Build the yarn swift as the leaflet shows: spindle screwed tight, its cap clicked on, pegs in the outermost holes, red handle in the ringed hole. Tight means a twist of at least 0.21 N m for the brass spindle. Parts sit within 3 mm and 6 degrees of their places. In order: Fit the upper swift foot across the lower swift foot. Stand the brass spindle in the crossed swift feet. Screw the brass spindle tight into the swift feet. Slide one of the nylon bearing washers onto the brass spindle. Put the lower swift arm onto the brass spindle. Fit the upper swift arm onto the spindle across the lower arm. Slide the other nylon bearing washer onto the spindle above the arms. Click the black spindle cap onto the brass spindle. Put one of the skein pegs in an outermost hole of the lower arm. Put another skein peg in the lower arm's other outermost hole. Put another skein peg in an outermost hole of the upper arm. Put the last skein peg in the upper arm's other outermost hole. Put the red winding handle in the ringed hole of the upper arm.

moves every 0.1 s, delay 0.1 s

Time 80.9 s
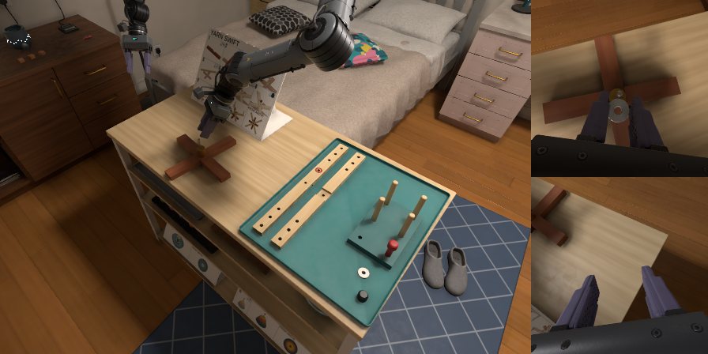C548 R379664531497579439400500505057e388558630 L445680461448583480465500594028e533585426

L489511496
L496518499
L500522500
L500521500
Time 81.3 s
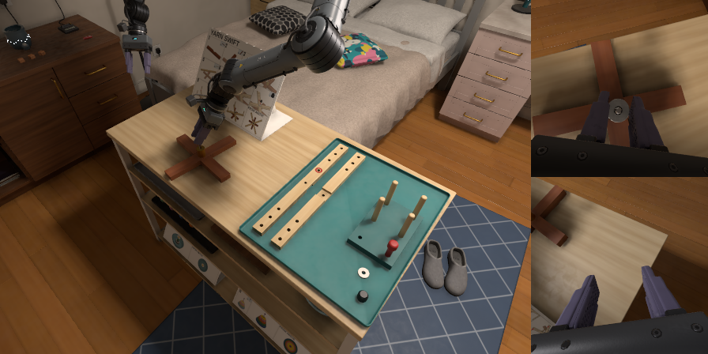C548 R379664531497579439400500505057e388558630 L440686460448583481465500594028e529587428

L500518500
L500511500
hold
hold
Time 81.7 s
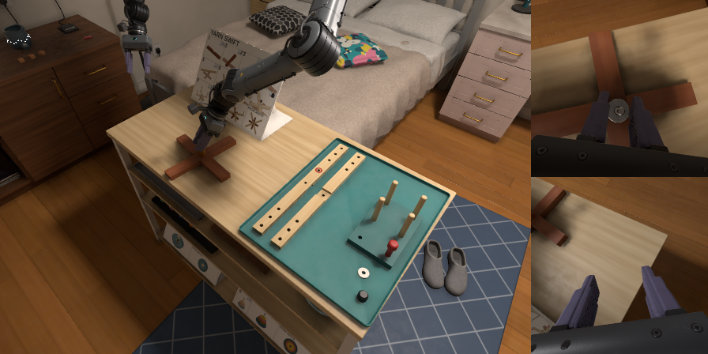C548 R379664531497579439400500505057e388558630 L440692460448583481465500594028e527591430

hold
L500500500500500500516
hold
hold
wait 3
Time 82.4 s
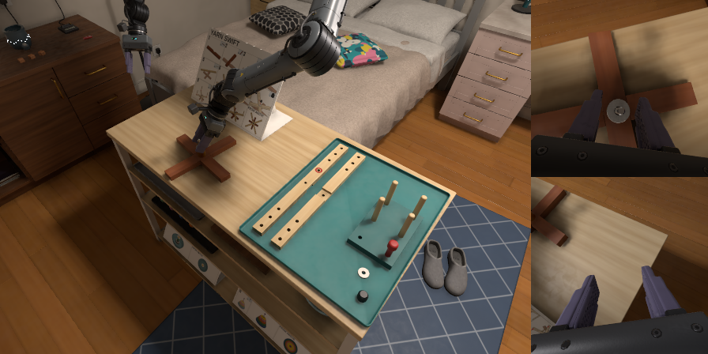C548 R379664531497579439400500505057e388558630 L440692460448583481465500594044e527591430

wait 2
L502488501
L506476502
L517471502
L531472503
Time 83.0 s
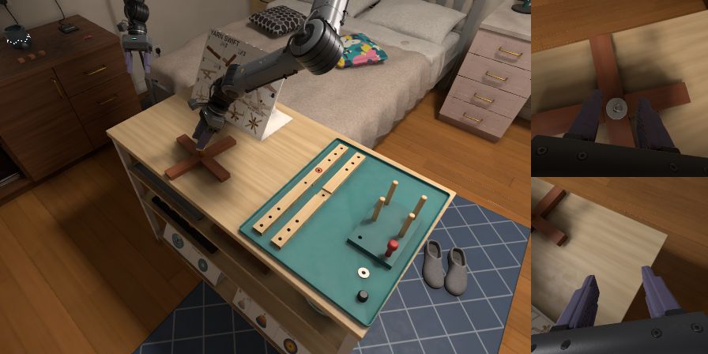C548 R379664531497579439400500505057e388558630 L441687460448583481465500594044e529588428

L543482503e532483486
L550494502
L552502499
L553506497500499500500e552501499
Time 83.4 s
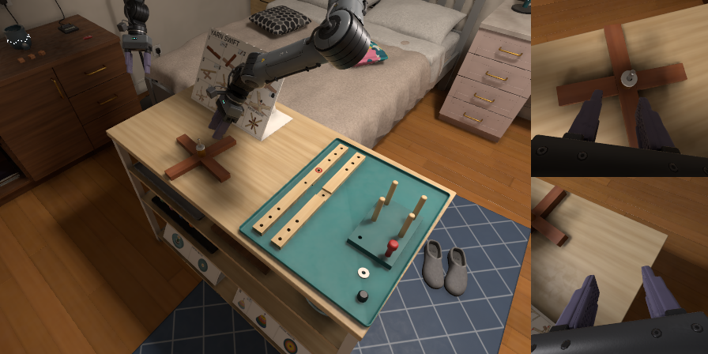C548 R379664531497579439400500505057e388557629 L459679461448583480465500594044e543582423

L553507494500496500500e562509507
L553509492501494500505e563509512
L552509489501493500500e559504515
L552508486500492499500e552499516
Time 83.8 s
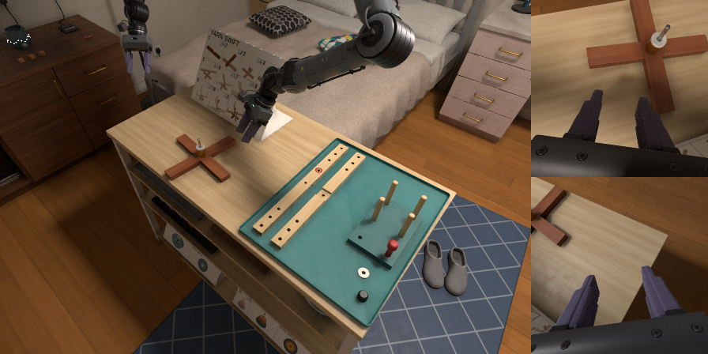C548 R379664531497579439400500505057e388558630 L482682459449583479460499592044e568583425

L551507484500491499500
L550507482500490499500
L550506480500490499500e538487515
L550506479501490499500
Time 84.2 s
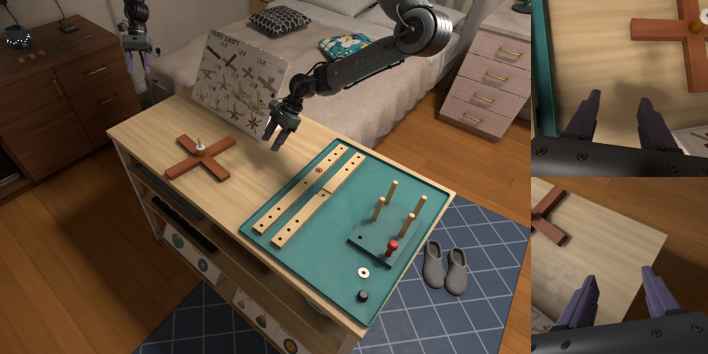C548 R379664531497579439400500505057e388558630 L505685452454584472448500585049e588580431

L549505477501490499500
L548504474500490499500
L547504473500490499500
L546503472501491499500
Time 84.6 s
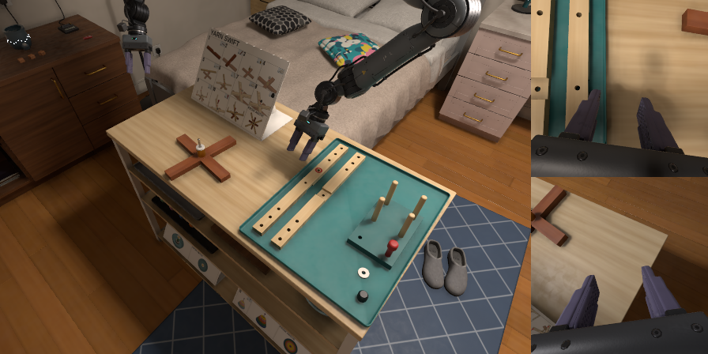C548 R379664531497579439400500505057e388557629 L527687442460585466436500576049e602572437

L545503470501492500500
L543504472500493500500
L536505478500494499500
L525506485
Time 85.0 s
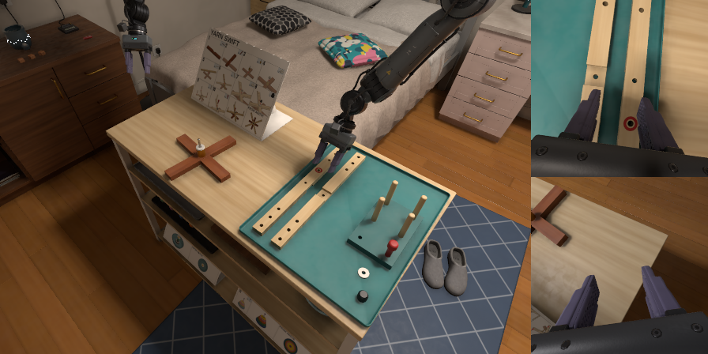C548 R379664531497579439400500505057e388558629 L547688429465586462426500568049e610564441

L513505493500499500500
R500500500 L504502498500499500500
hold
hold
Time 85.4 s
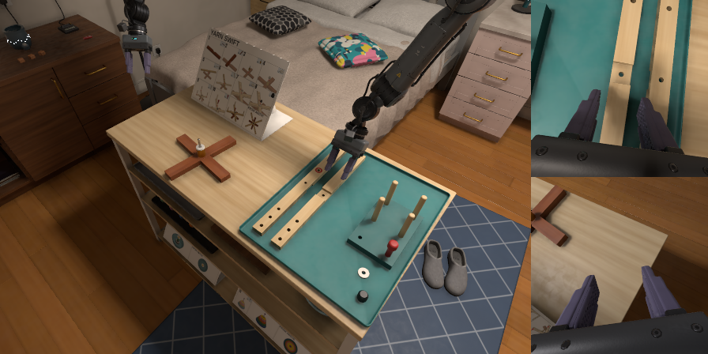C548 R379664531497579439400500505057e388558629 L554690425466586462424500565049e611562442

L496509497
L493519493
L493523493
L496522496e484518491
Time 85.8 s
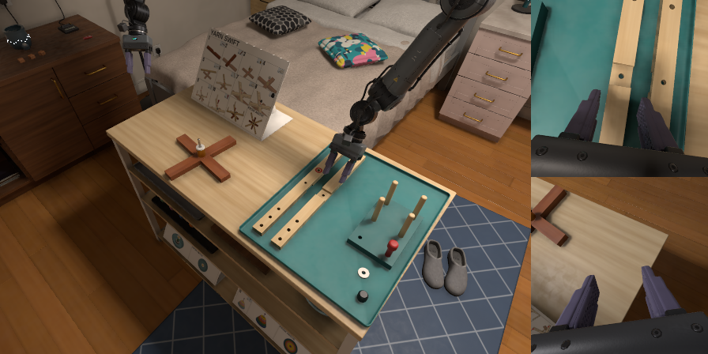C548 R379664531497579439400500505057e388558629 L552694423466586462424500565049e609566440

L499520498
L499516499
L500509501
hold
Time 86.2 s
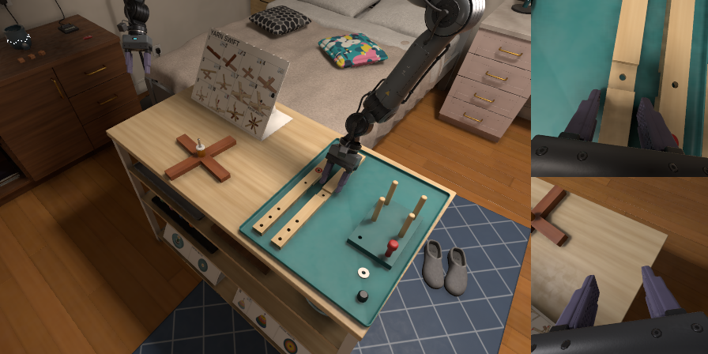C548 R379664531497579439400500505057e388558629 L551703422466586462424500565049e603573438

hold
L501500500500500500460
L500500500500500500460
L500500500500500500460
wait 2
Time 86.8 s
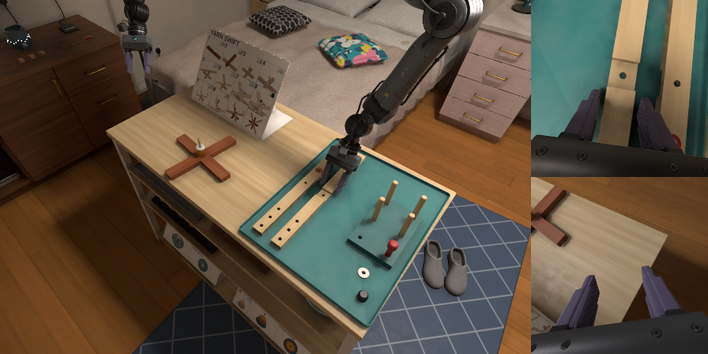C548 R379664531497579439400500505057e388558630 L551704422467586462424500565049e602574437

L500500500500500499462
hold
hold
hold
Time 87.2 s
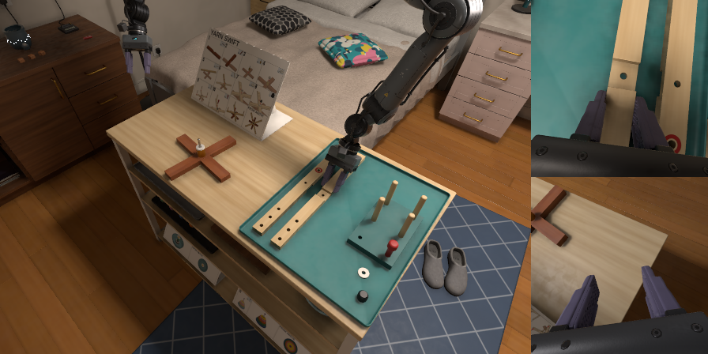C548 R379664531497579439400500505057e388558630 L551704422467586461424500565035e602574437

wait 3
L500489500
L498477501
L489471504500503501500
L476472509500506501500
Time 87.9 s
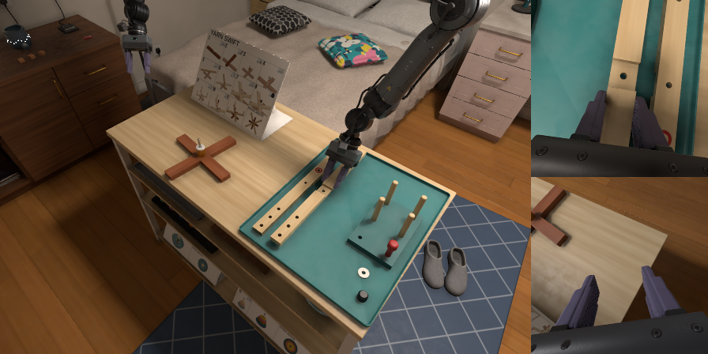C548 R379664531497579439400500505057e388558630 L550697423467586462425500566035e605570438

L462478515499508501500
L453485519499511501500
L450489522500513500500
L450490521500514500500
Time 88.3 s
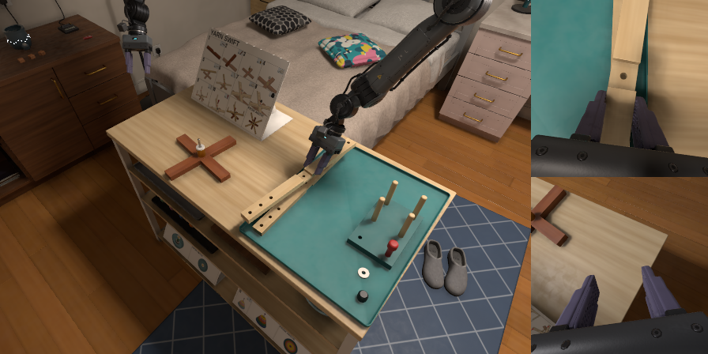C548 R379664531497579439400500505057e388558630 L533689430462586467435500576035e606567438

L450490522500516501500e479510487
L450489522500516501500
L450488521500516501500
L451488522500517501500
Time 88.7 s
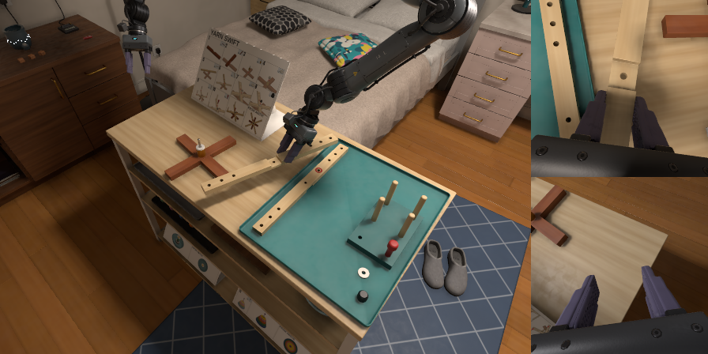C548 R379664531497579439400500505057e388558630 L511684440455586477455500589035e597572433

L452487522500517500500
L451486522500516500500
L451486522500516501500e461505485
L452488523500516501500e457504486
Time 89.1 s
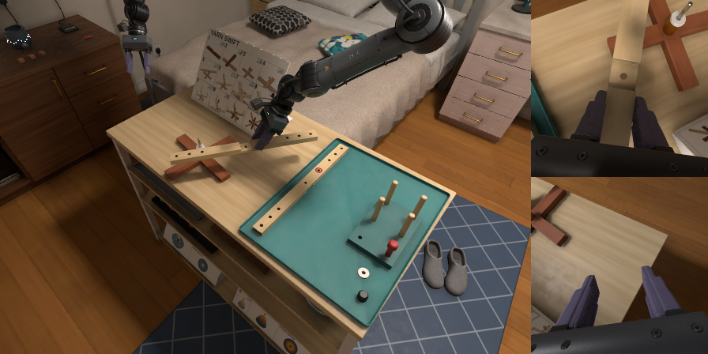C548 R379664531497579439400500505057e388558630 L489679450450586490479500598035e584576427

L451490522500515501500e454506489
L451493522500514501500e452509493
L451498522500513501500
L454503522500512500500
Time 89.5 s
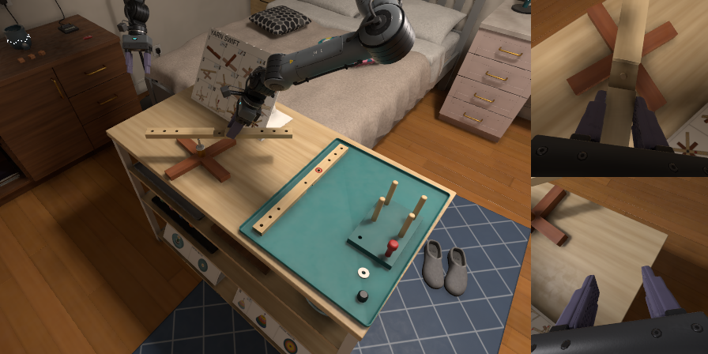C548 R379664531497579439400500505057e388558630 L468676460449586501503500600035e564579422

L462506517500509500500
L473507512500505501500
L487505506
hold
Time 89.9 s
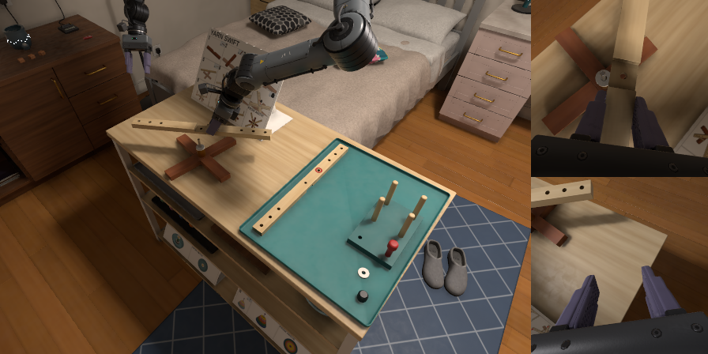C548 R379664531497579439400500505057e388558630 L453679467449586507514500599035e546583423

L500499499
hold
hold
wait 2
L499501489
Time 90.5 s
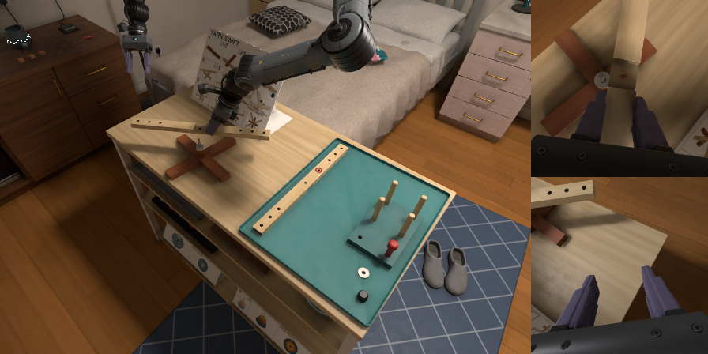C548 R379664531497579439400500505057e388558630 L452679467449586507514500599035e545584423

L497503479
L497506480500500500500
L498509488
L500515496
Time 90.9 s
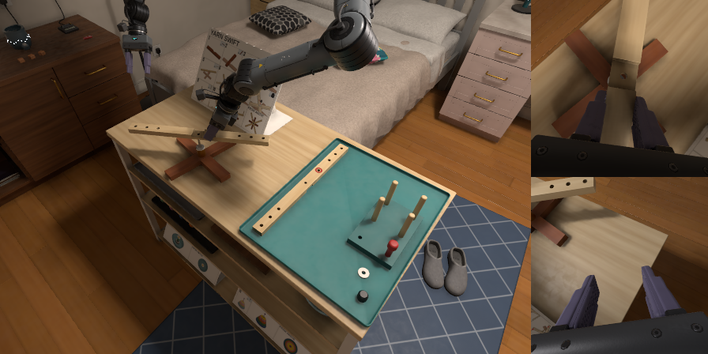C548 R379664531497579439400500505057e388558630 L452680460449586507514500599035e546583423

L500519499
L500519500
L500515500
L499508499
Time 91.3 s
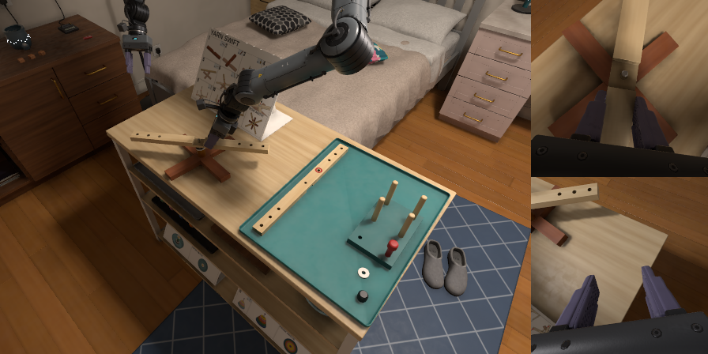C548 R379664531497579439400500505057e388558630 L451688459449586507514500599035e544587425

L498503498
hold
hold
L499500499500500500514
hold
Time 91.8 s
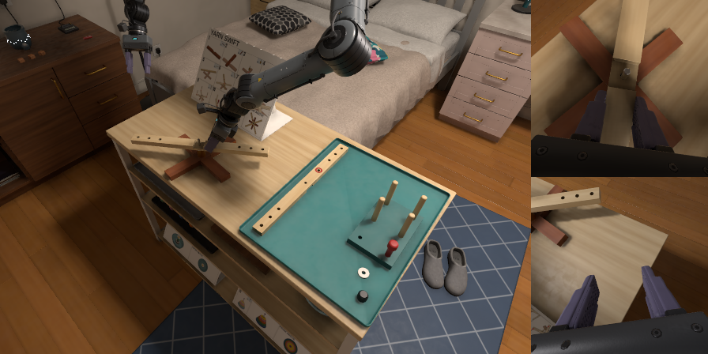C548 R379664531497579439400500505057e388558630 L451690459449586508514500599035e543588425

hold
hold
L499500499
hold
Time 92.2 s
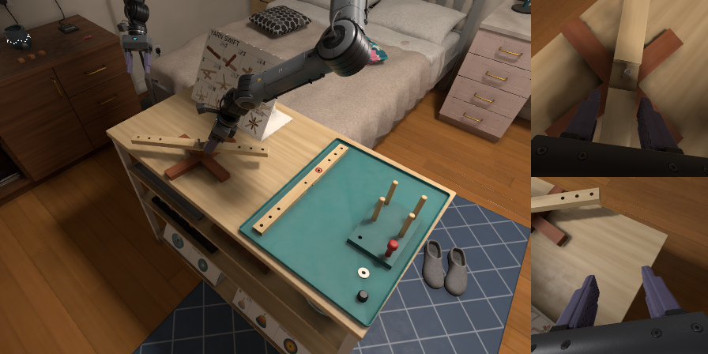C548 R379664531497579439400500505057e388558630 L451690459449586508514500599049e543588425

hold
hold
L502489500
L506478499500499500500
L517475494500495500500
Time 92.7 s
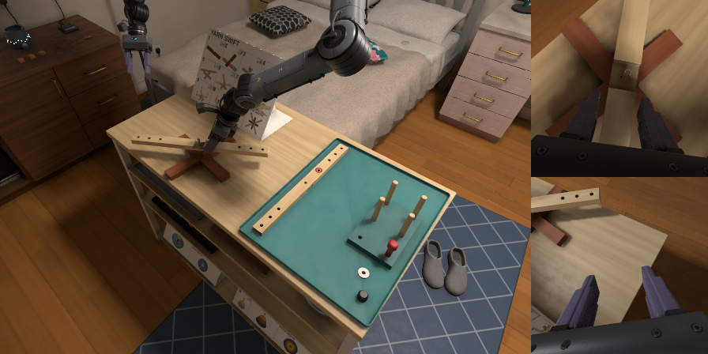C548 R379664531497579439400500505057e388558630 L451688459449586508514500599049e544587425

L530478489500491500500
L542485487500487499500e542485495
L547493485500485499500e544488500
L548499485500485500500e546491504
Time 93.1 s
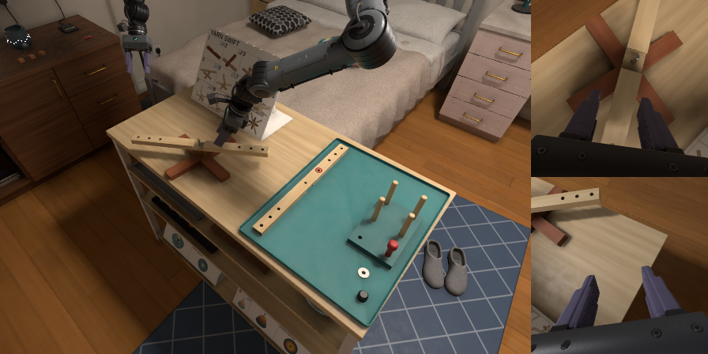C548 R379664531497579439400500505057e388558630 L463679455449586501501500600049e558581422

L549502486500484500500
L548504487500483500500
L548505488500483500500
L547506488500483500500
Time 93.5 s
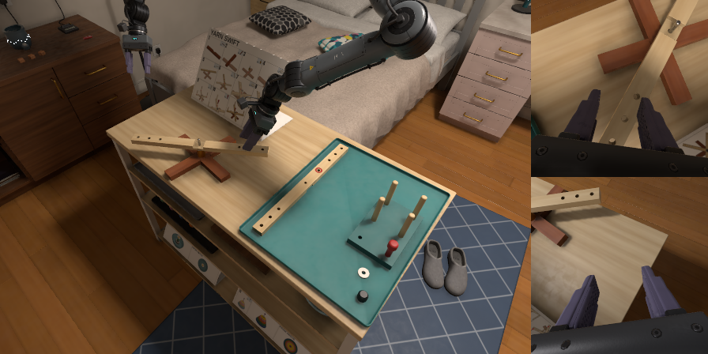C548 R379664531497579439400500505057e388558630 L485679448451586488477500597049e578577425

L547507488500483500500
L548508489500483500500
L549509490500483500500
L549510491500483500500
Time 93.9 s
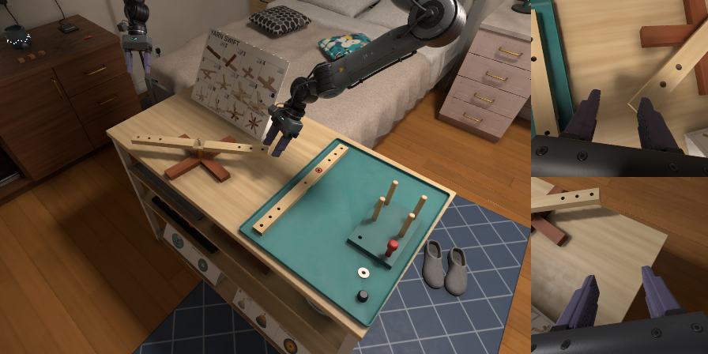C548 R379664531497579439400500505057e388558629 L506682443456586476452499588049e593574431

L549511491500484500500
L549512491499485499500
L547512491499486499500
L538510493500490500500
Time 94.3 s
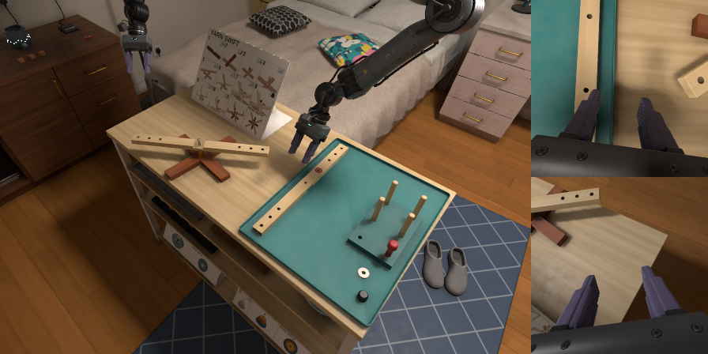C548 R379664531497579439400500505057e388558629 L528687439463587466432500573049e603571437

L527507494500494500500
L514504496500497500500
hold
hold
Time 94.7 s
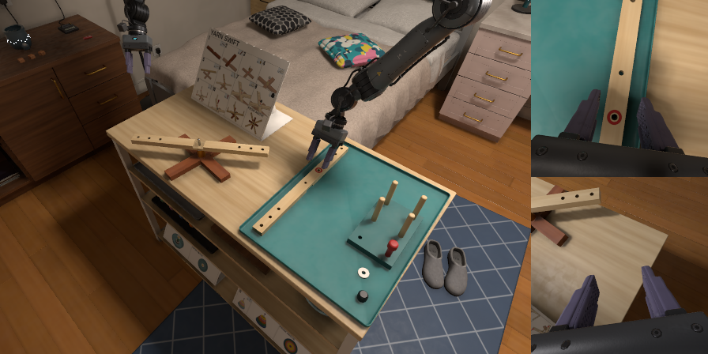C548 R379664531497579439400500505057e388558629 L540690436467587462424500565049e607569439

hold
L496510497e490508494
L493520494
L492522493
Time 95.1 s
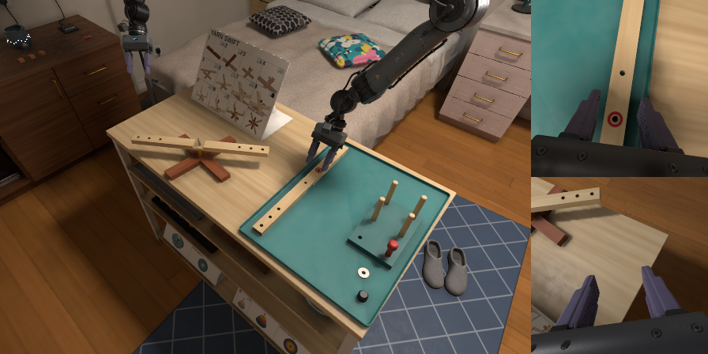C548 R379664531497579439400500505057e388558629 L540692436467587462424500565049e605571438

L496522496
L499520498
L500516500
L501509500
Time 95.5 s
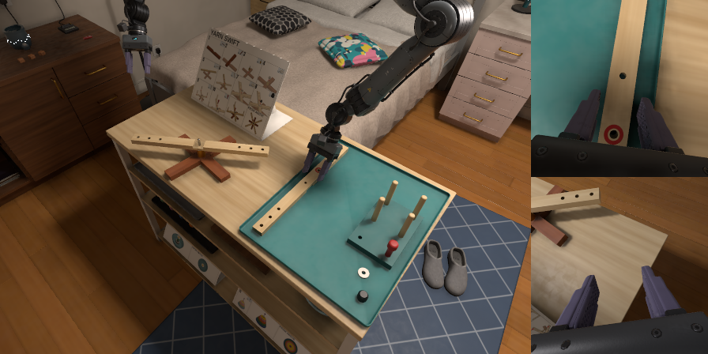C548 R379664531497579439400500505057e388558630 L538703434467587462424500565049e599578436

hold
L500500500
L500500500500500500460
L500500501500500500460
L500500500500500500460
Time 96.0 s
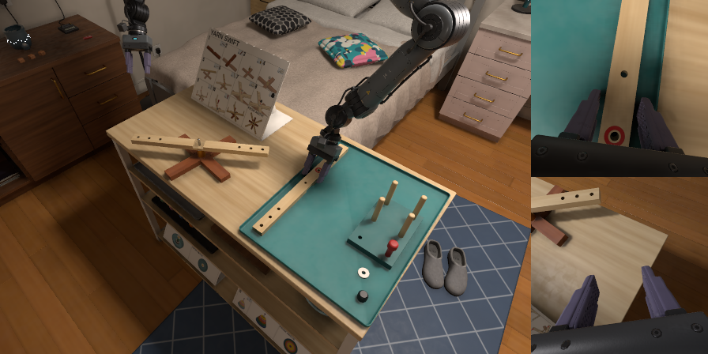C548 R379664531497579439400500505057e388558630 L538704434467587462424500565049e597580436

L500500500
L500500500500500500460
L500500500500500500490
L500500500500500500490
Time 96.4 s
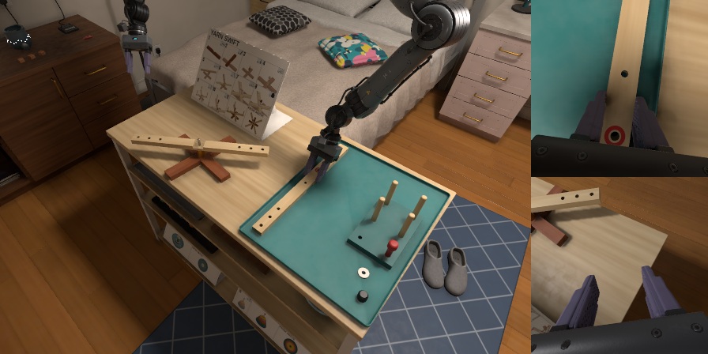C548 R379664531497579439400500505057e388558630 L538704434467587462424500565035e598580436

L500500500500500500490
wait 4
L500488500
L498477500
L490470498
L478468499
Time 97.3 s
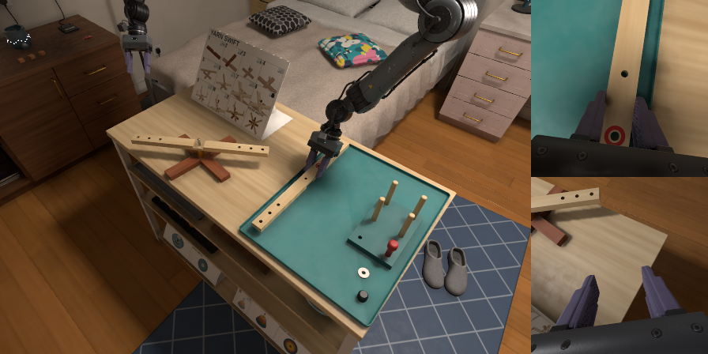C548 R379664531497579439400500505057e388558630 L537698434468587463424500565035e600576437

L464472500500498501500
L455478502500496500500
L450482504499494500500e473511485
L449484506499492501500
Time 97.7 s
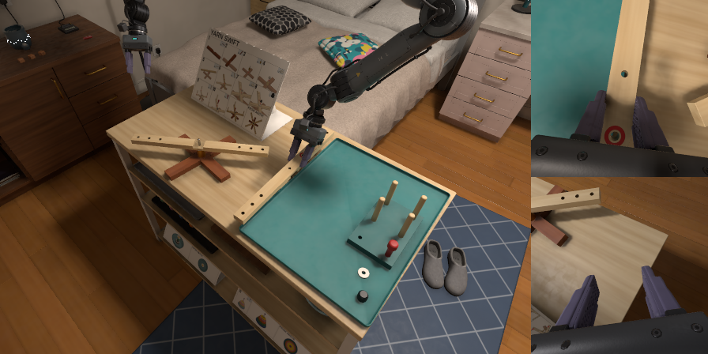C548 R379664531497579439400500505057e388558630 L521686435469587461422500562035e599573435

L450487508500491501500
L451489510500491500500
L454489511500491500500
L457489512500491500500
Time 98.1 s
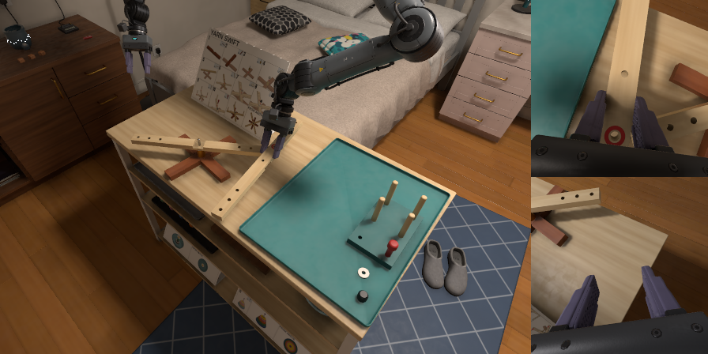C548 R379664531497579439400500505057e388558629 L499681438475587457414500550035e583582429

L461491512500491500500
L464492513499492500500
L465493514499492499500
L466494514500492500500e468568568
